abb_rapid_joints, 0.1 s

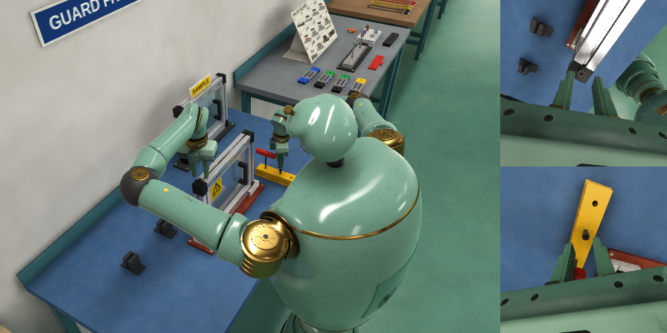R joints 84 48 -104 79 -116 78 -36, 519 -339 96, 0 0 -100, -73 68 0, 28. L joints 109 25 -95 95 -113 109 159, 476 90 333, 0 0 -100, -82 -57 0, 28. Torso joints 356. Base. Camera -330 645 1201, 54 -52 -66, -70 -72 -1
T_ROB_R: MoveAbsJ [84.4,48.1,-104.1,78.9,-116.0,78.2,-36.3], vmax, fine, tool0;
T_ROB_R: g_MoveTo 27.7;
T_ROB_L: MoveAbsJ [108.9,25.4,-95.0,95.2,-113.3,108.5,159.4], vmax, fine, tool0;
T_ROB_L: g_MoveTo 27.9;
Set_torso [355.6];
Set_base [0.0,0.0,0.0];

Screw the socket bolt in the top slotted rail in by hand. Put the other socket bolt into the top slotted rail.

T_ROB_R: MoveAbsJ [84.0,48.1,-104.1,78.8,-116.1,77.9,-36.2], vmax, fine, tool0;
T_ROB_L: MoveAbsJ [108.6,25.4,-95.2,95.0,-113.5,108.3,159.3], vmax, fine, tool0;
Set_base [0.0,0.2,0.0];
